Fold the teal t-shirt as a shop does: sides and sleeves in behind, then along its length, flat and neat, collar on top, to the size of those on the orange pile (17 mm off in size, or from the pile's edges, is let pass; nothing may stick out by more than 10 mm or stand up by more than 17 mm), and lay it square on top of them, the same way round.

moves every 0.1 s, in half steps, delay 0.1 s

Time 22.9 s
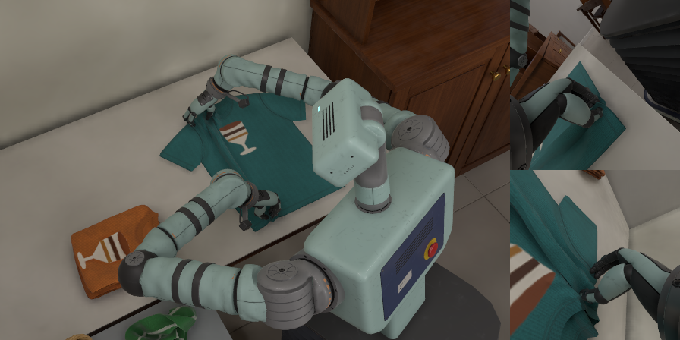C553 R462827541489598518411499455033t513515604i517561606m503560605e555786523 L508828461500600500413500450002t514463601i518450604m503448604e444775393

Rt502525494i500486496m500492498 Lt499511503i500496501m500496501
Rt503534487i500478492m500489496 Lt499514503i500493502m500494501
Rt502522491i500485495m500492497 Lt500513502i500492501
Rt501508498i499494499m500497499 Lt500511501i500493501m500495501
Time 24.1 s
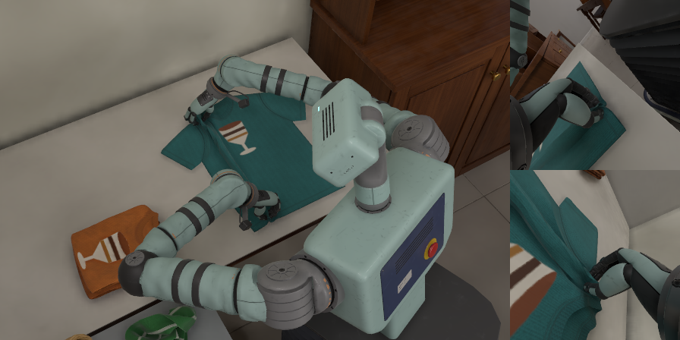C553 R462828541489598518411499455015t513526604i517553604m503555605e555786523 L508828461500600500413500450001t513464601i516451603m504450602e444775393

Rt500499501i501501501m500499500 Lt502491497i501508498
Rt501506499i500498500
Rt501515496i499493498m500496498 Lt501494498i501507498m500502500
Rt502520493i499489496m500494498 Lt500497499i501505499m500501501
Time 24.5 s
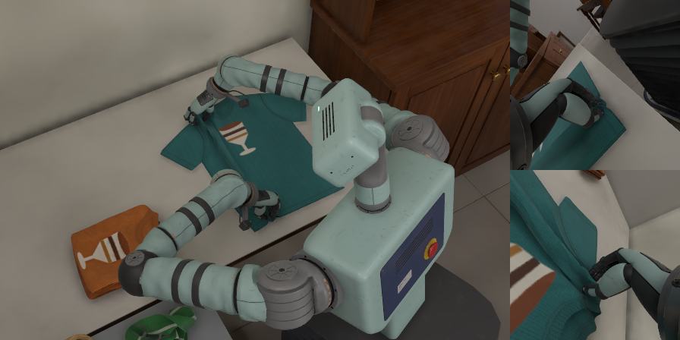C553 R462828541490598518411499455006t513533603i517550604m503552604e555786523 L508828461500600500413500450001t514464601i517451604m503450603e444775393

Rt502518493i500489496m500494498 Lt500496499
Rt503523488i500485494m501492497 Lt501489496i500509497m500504499
Rt504528483i499481491m501490496 Lt502485493i499512495m500506498
Rt504531480i498479489m501489495 Lt504474484i499520490m501510495
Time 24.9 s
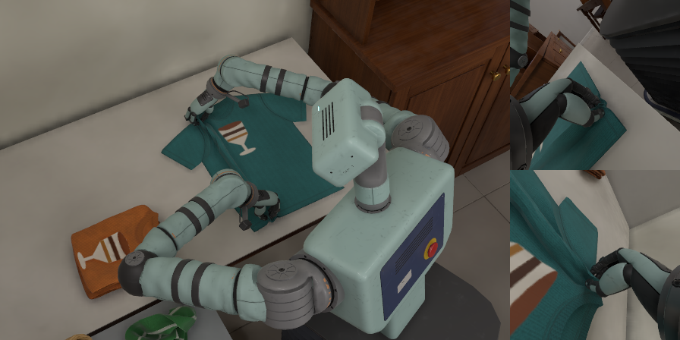C553 R462828541489598518411499455002t514535602i519549604m504550604e555786523 L508828461500600500413500450000t514464602i517451604m503451604e444775393

Rt504532479i497478489m500488495 Lt504470481i499523488m501511495
Lt505470480i499524487
Rt505533478i498477488m500488494 Lt505469480m500510495
Ri498476488m500487494 Li499525487m500511495
Rt505534478 Lt504469479i498526486
Ri499475487 Lm501512494
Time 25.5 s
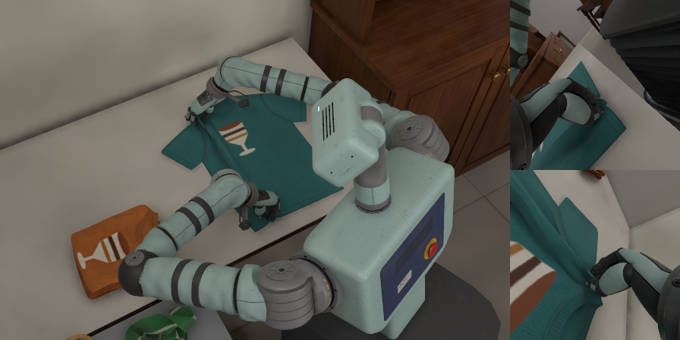C553 R462828541489598518411499455001t513534603i517549604m503548604e555786523 L508828461500600500413500450000t514463602i518451605m503452604e444775393

Rt505535477m501487494 Lt505468479
Lm500512494
hold
Ri499474486 Lt504468478i498527486
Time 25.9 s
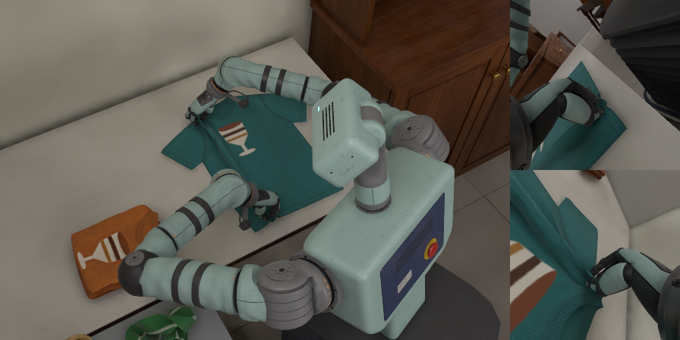C553 R462828541489598518411499455001t513534603i517549604m501547604e555786523 L508828461500600500413500450000t515463602i518451605m505453604e444775393

hold
Li498527485
R501494498t506536476 L501496498t504467478i498527485m499512494
R501488498499500502500 L501490498
R499478498499498504500 L499480498501500502500i498528485m501512494
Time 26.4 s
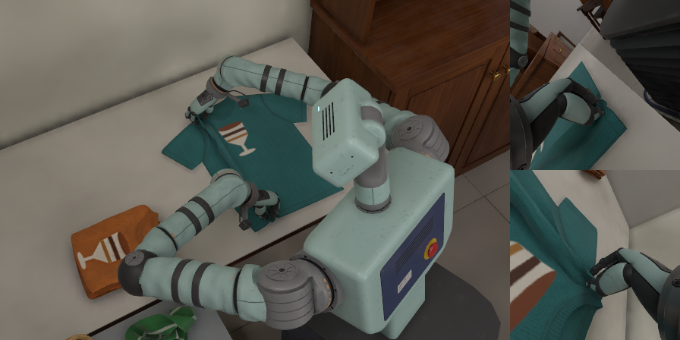C553 R462827541489598518411498455001t513534603i518549605m501547604e555786523 L508827461500600500413500450000t515463602i518451605m501455603e444775393

R499470498500498506500m504487493 L497472495501500504500t504467477i498528484
R499462496500498506500 L498464493501500504500t504466477m502510494
R497456495500498508500 L498458493501500504500i498529484m499511494
R495452494499498510500 L495454494500500506500
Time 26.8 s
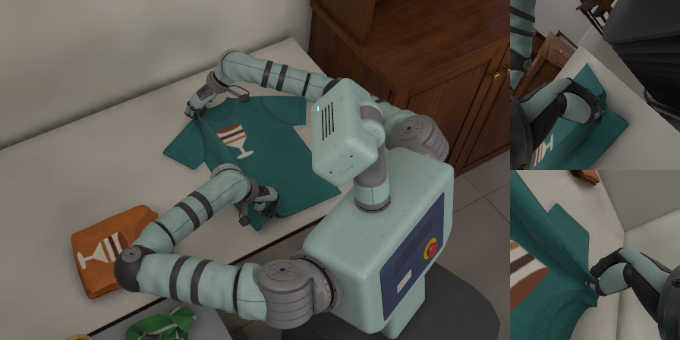C553 R460820541484597517412494453001t515534603i518548605m508548605e556784524 L507820460497600501413498450000t516463602i518451606m507455604e442769393

R493450494497498510500 L493450494500500506500
R493448494497498510500 L493448494500500506500
R494448492499498510500 L494448492500500506500
R494450492499498510500 L494450492500500506500
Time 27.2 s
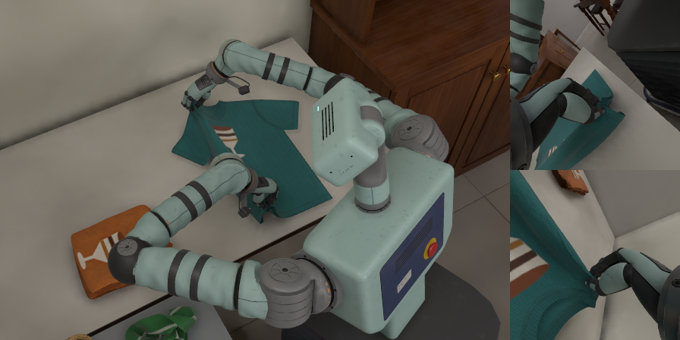C553 R458808539475596516413485452001t515534603i518549605m508548605e557781526 L505808458491600501414493450000t516463603i518451606m506455604e441759393

R493450494497498510500 L492450491500500506500
R492450493497496511500 L490450491500500506500
R488448490498496512500 L488450490500498506500
R484444489498496514500 L484446489500498506500
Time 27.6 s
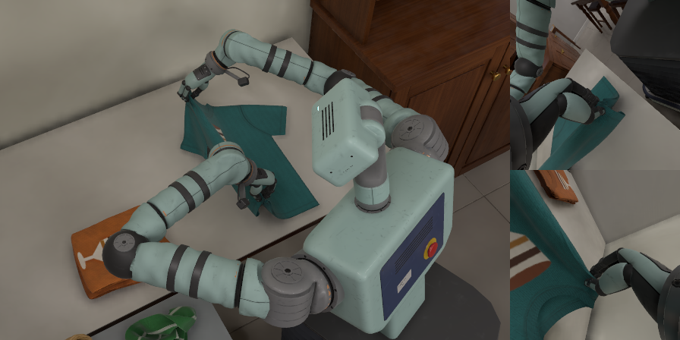C553 R456798538468594513416478450001t515534603i518549605m508548605e556779526 L502798457487599502414490450000t516463603i518451606m506455604e441750391

R481442486495496515500 L479442485502500509500
R478438483495496517500 L476438482502500509500
R476434482497494518500 L474434482502498509500
R472432481496494520500 L472432481501498511500
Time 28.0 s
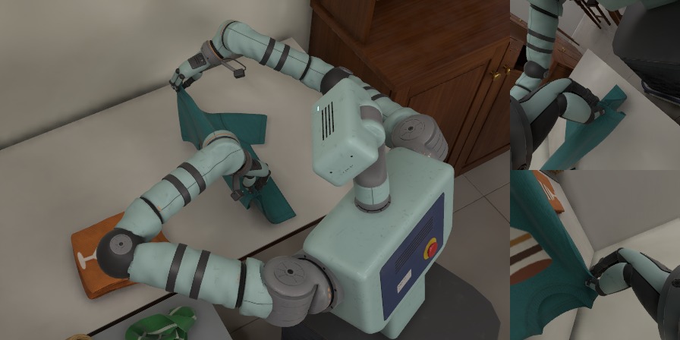C553 R450785535456589509421467448001t515535603i518549605m508548605e553775525 L497785454481598503415485449000t516463603i518451606m506455604e441740385

R470432481496494520500 L471432479499500510500
R471430479496492520500 L469432478499500510500
R471432479496492522500 L467430478501498511500
R469432478496494522500 L466430479501498511500
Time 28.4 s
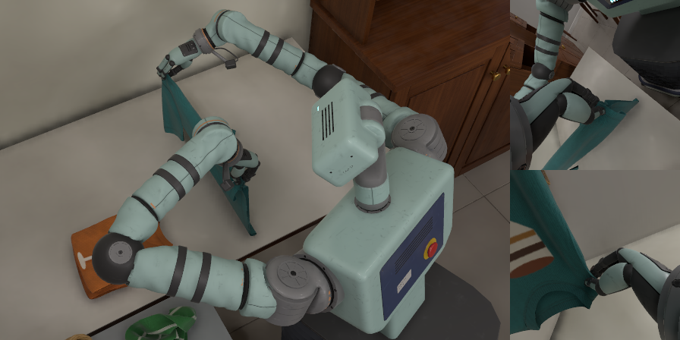C553 R443770531443582503430453445001t515535603i518549605m508548605e547771522 L489770449473596503417479448000t516463603i518451606m506455604e443731377

R469432478496494522500 L469432478501498511500
R469436478496494520500 L469436478501498511500
R471438479494494519500 L468438480502498509500
R472442481497494518500 L470440481502498509500
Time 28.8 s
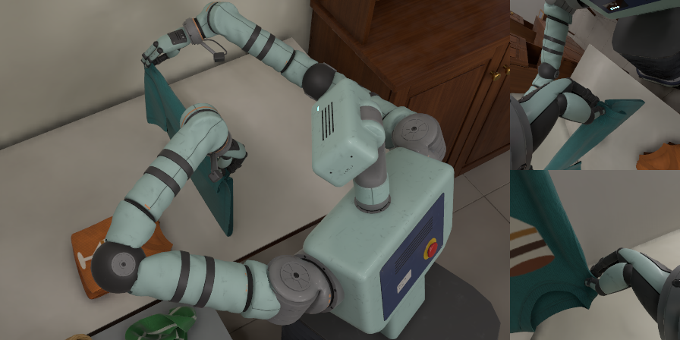C553 R435756526431573497441442444001t515535603i518549605m508548605e540765518 L481756445466594504420474447000t516463603i518451606m506455604e445724370

R474446482497494518500i498473485 L474444482500498508500
R478452483497496516500 L477450485500498508500
R481456486498496514500 L479456485500500508500
R485462487498496512500 L483464488500500506500
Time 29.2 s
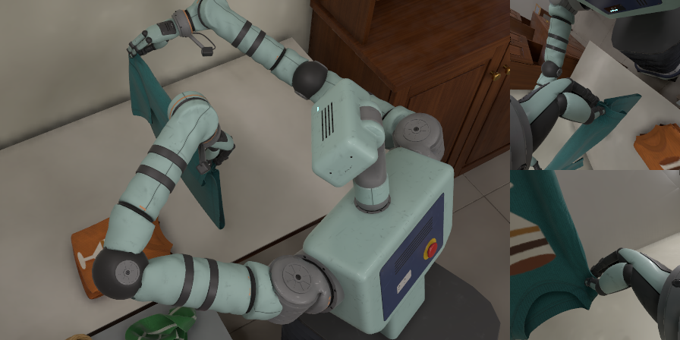C553 R429745523424564492451434443001t515536603i518550605m508548605e534758513 L475745441461592504422469446000t516463603i518451606m506455604e447720366

R489470488497498510500 L486470490501498504500
R494480492498498508500 L492478493
R500486494 L497486497499500502500
R503492497 L501492498
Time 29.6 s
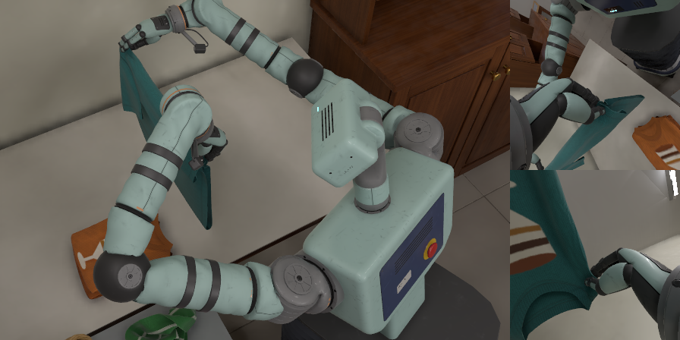C553 R426741521420560490455431443001t515536603i518550605m508548605e531754510 L472741440459591504422468446000t516463603i518451606m506455604e448719365

R504494499
hold
L502498499501500502500
hold
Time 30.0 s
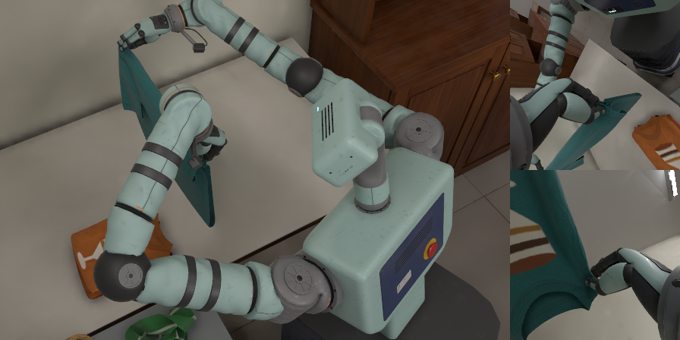C553 R426740521420560490455431443001t515536603i518550605m508548605e531753509 L472741440458591505423467446000t516463603i518451606m506455604e448719364

hold
hold
hold
R509498498 L504496499
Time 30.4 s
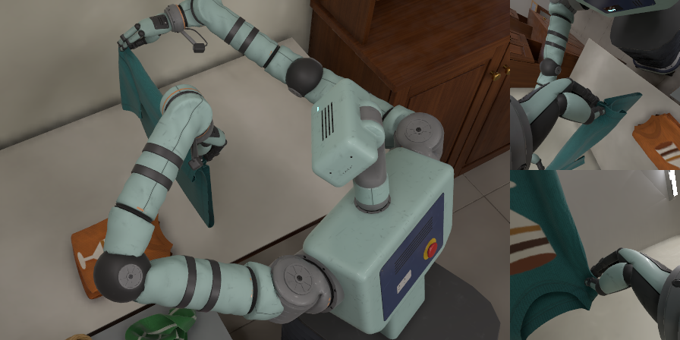C553 R426741521420560490455431443001t515536603i518550605m508548605e531753509 L472741440458591505423467446000t516463603i518451606m506455604e448719364

hold
R509498498 L504496501
hold
L504498499
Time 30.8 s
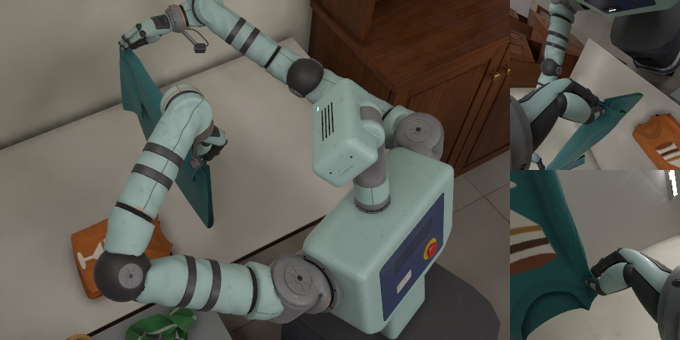C553 R426741521420560490455431443001t515536603i518550605m508548605e531754510 L472741440458591505423467446000t516463603i518451606m506455604e448719365

hold
hold
R505496497
hold
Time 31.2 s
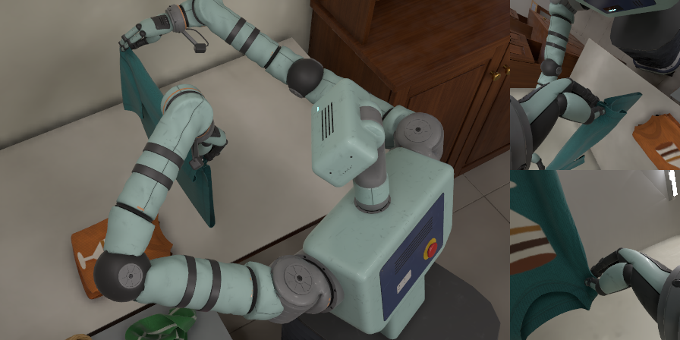C553 R426741521420560490455431443001t515536603i518550605m508548605e531754510 L473741440458591505423467446000t516463603i518451606m506455604e448719364

Le486524519
Le477542535
Le478544537
Le479548542
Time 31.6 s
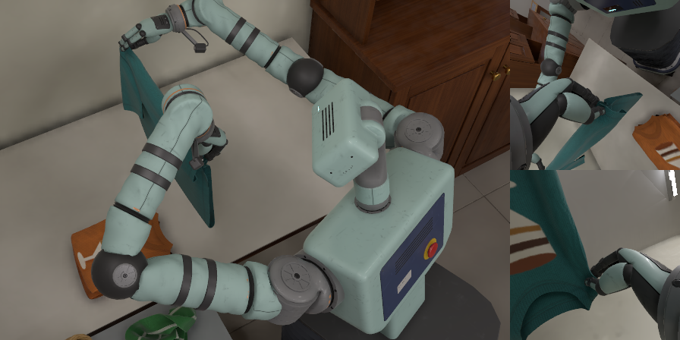C553 R426741521420560490455431443001t515536603i518550605m508548605e531754510 L472741440458591505423467446000t516463603i518451606m506455604e445725369

Le482546540
R511500499 L508502502
R516510503 L513510504498498501500
R521518506499500498500 L519518508e496514520
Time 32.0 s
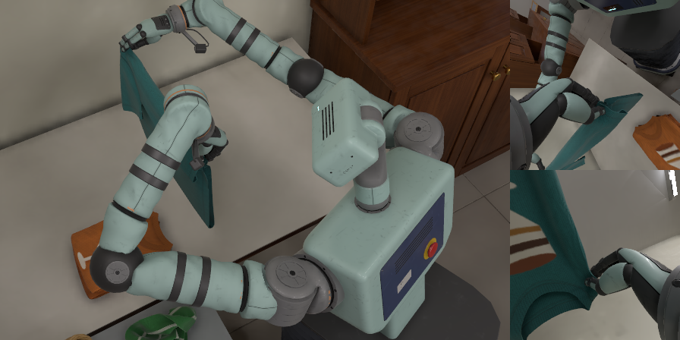C553 R427742522420560490455431443001t515536603i518550605m508548605e532756511 L473742440458591504423467445000t516463603i518451606m506455604e442731375

R528526511 L525526514496500501500
R535538517499502496500 L532538518496500501500
R540544520499502496500 L539544522495500503500
R545552524497502495500 L546552522493498502500
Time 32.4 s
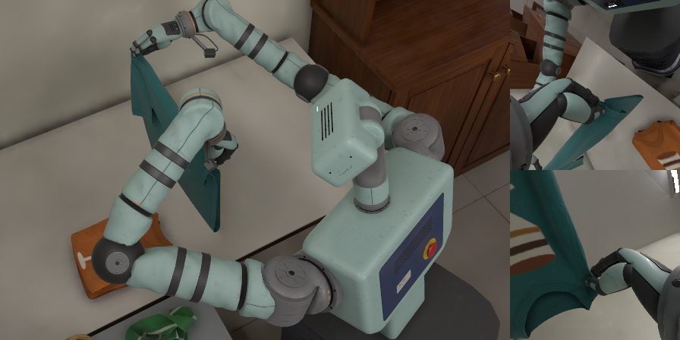C553 R434751525422562490452432444001t515536603i518550605m508548605e538767516 L480751444457590501424464446000t516463603i518451606m506455604e442734382

R549556525497502495500e541546525 L549558525493498502500
R551560526498502493500 L550562528496498501500
R552564528498500493500 L554564529496500501500
R554566529498500493500 L554566529493500502500e511540568
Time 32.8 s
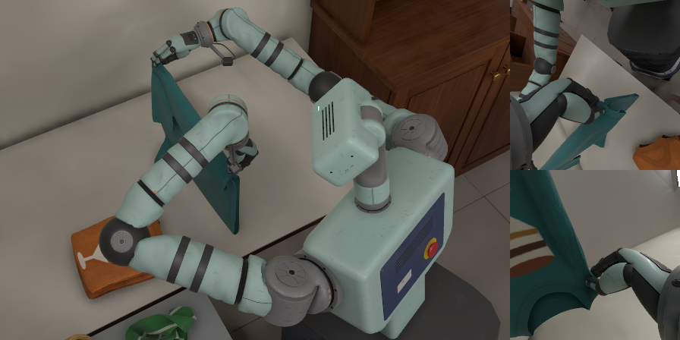C553 R446767532426566490448434446001t515536603i518550605m508548605e549778521 L492767451456589495425460448000t516463603i518451606m506455604e443739394

R554566529498502491500 L554564529493498502500
R552562528498502491500 L554564529493498502500
R551558526498502493500 L552560528494500500500
R549554525498502493500 L549556525494500500500
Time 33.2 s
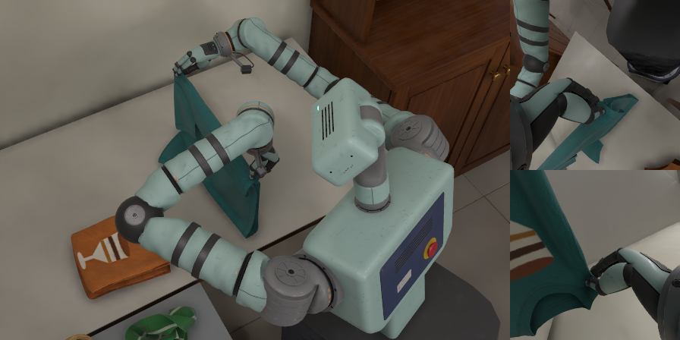C553 R456780538429570491444436448001t515536603i518550605m508548605e559787524 L502780457455588490426456449000t516463603i518451606m506455604e448746408

R545550524498500493500 L547552525494500500500
R545546524498500493500 L545548524494500500500e529538550
R544544521498502491500 L543546523494500500500e532540547
R545544524500502492500 L545546524494500500500e533538543
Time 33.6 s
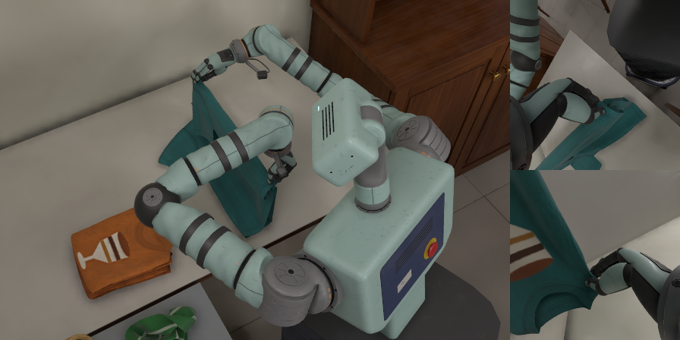C553 R467792545433574490439439450001t515536603i518550605m508548605e567793525 L513793463454587484426452452000t516463603i518451606m506455604e455753420

R547546525500502494500 L548546527494500500500e539536545
R551548526498502491500 L552548528492500500500e544536547
R552548528498500491500 L552550528492500500500e547538544
R550548528498500491500 L552548530492500500500e551538538
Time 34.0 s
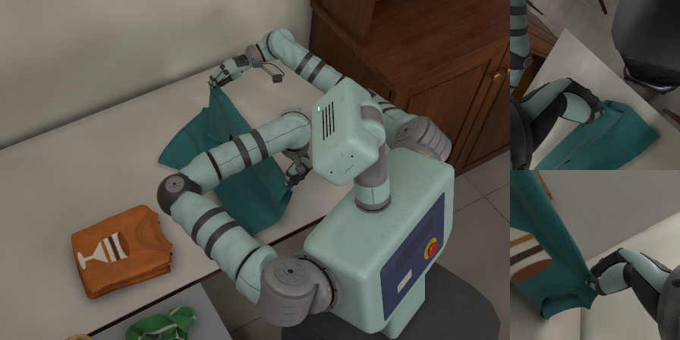C553 R477803550437577490436441451001t515535603i518550605m508548605e575796525 L523803469454586479426449455000t516463603i518451606m506455604e465759431

R551546526500502492500 L552548528492500500500e552538536
R551544526500502492500 L550548528492500500500e553536533
R549544525498502491500 L548546527492500500500e554536529
R545540524498502491500 L546540526494500500500
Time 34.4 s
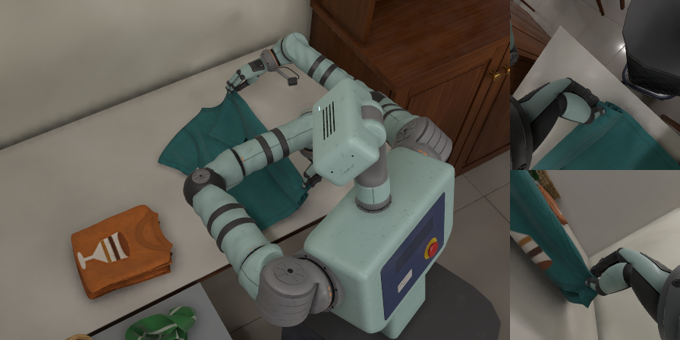C553 R488814557442581490432445452001t515535603i518549605m508548605e581798526 L535814475454584472427446459000t516463603i518451606m506455604e477766439

R544538521500502492500 L543540523494500500500
R540532518500500494500 L537536522494500498500
R535528517500500494500 L534530519494500498500e545514516
R529524515 L529524515494500498500
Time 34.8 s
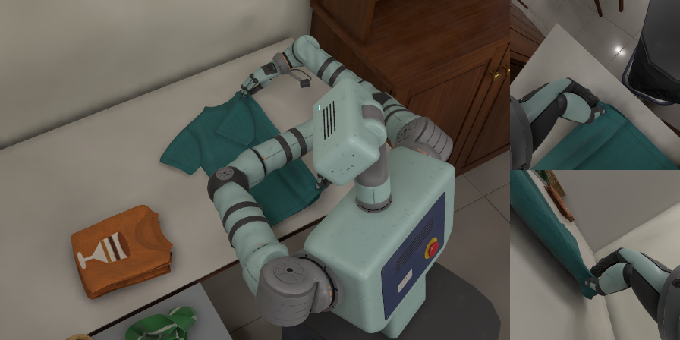C553 R497822562446583490429448453001t515535603i518549605m508548605e585799526 L543822480454582467427444462000t516463603i518451606m506455604e489771443

R524518511499502496500 L523520513496500499500
R517512507 L516514509
R511506503501500496500 L511506503500500500500e518518501
L506502500
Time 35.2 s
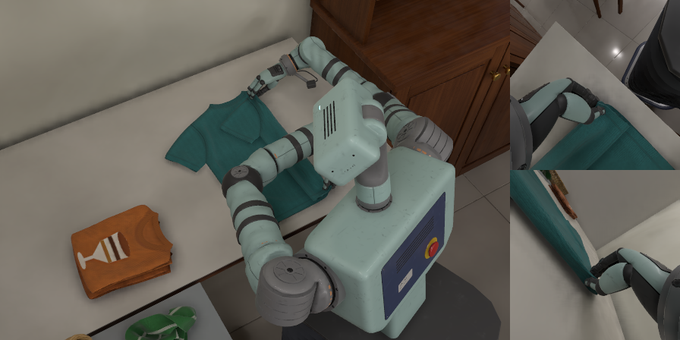C553 R501826564448585490427449453001t515535603i518549605m508548605e586799526 L547826483454582465426443464000t516463603i518451606m506455604e494774444

hold
R501496496 L499496498
hold
hold
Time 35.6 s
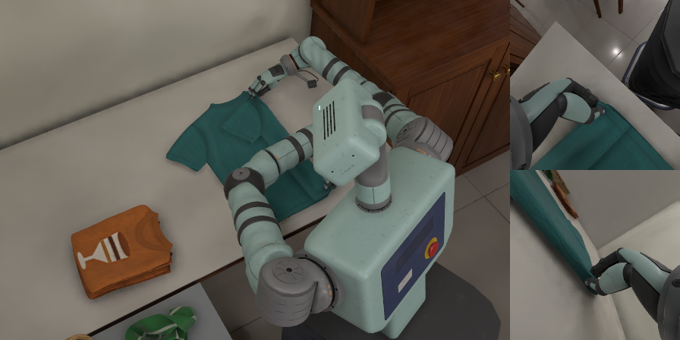C553 R502826564448585490427450453001t515535603i518549605m508548605e586799526 L548826483454582465426443463000t516463603i518451606m506455604e495774444

hold
R499496498
R495496496 L497496495
hold
R499494496
hold
